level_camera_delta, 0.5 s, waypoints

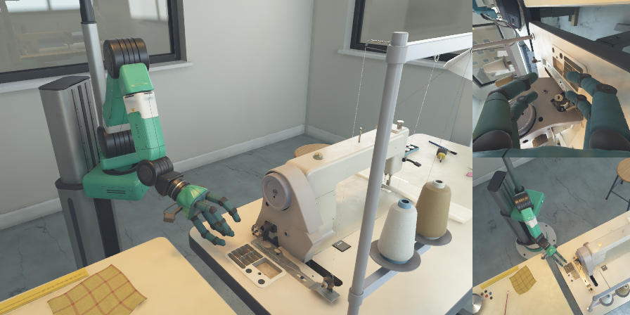R -27 532 730, 77 40 -50, -24 90 36, 45, tips 18 -29 147, 18 32 147, -18 32 147, -18 -32 147. Camera 601, 0 42 91, 100 1 0

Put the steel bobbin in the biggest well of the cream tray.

R518509502495488493478t500511497i500486498m500486498r500514498
